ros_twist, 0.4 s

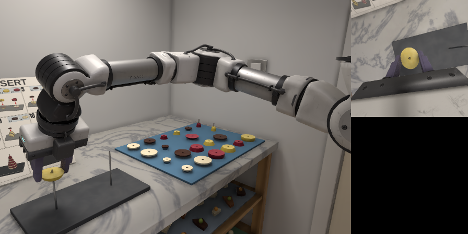R 698 383 105, 43 3 -90, 6 -100 -1, 44. Base. Camera 174 530 352, 70 -67 -25, -69 -72 2

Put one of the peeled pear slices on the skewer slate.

twist: {linear: {x: -0.001, y: 0.001, z: -0.146}, angular: {x: 0.00, y: 0.00, z: 0.00}}
gripper: {position: 0.044}
cmd_vel: {linear: {x: 0.000, y: 0.000}, angular: {z: 0.000}}
